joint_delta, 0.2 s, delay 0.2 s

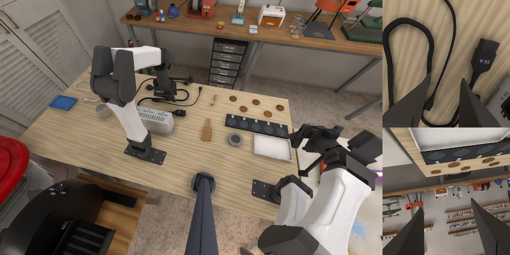R joints -31 -59 152 31 52 -24, 279 -326 128, 87 19 -45, -22 97 -2, 75. L joints 0 6 110 61 91 102, 377 262 70, 5 2 -100, -97 -22 -5, 48. Camera -96 20 629, 49 15 -86, 30 -95 0

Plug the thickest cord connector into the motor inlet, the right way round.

L534525454559551502500
